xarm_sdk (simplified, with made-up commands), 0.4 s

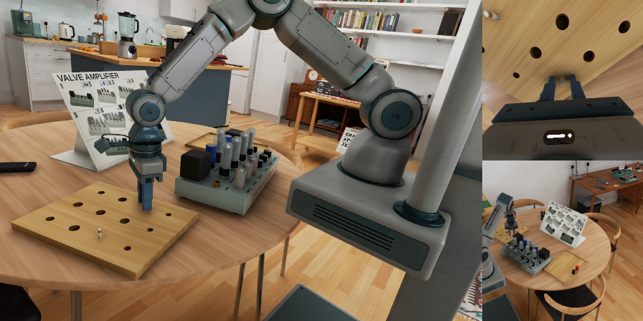R 434 410 763, -1 -1 -100, 95 -32 -1, 28. Base. Camera -99 772 1128, 56 -75 -35, -77 -63 13
arm.set_servo_cartesian([434.2, 410.1, 763.1, -179.7, 0.5, 71.3])
arm.set_gripper_position(217)
base.move(0.0, 0.0, 0.0)

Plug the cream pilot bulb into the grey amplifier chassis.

arm.set_servo_cartesian([434.3, 410.3, 763.5, -179.6, 0.3, 71.6])
arm.set_gripper_position(0)
base.move(0.1, 0.0, 0.0)
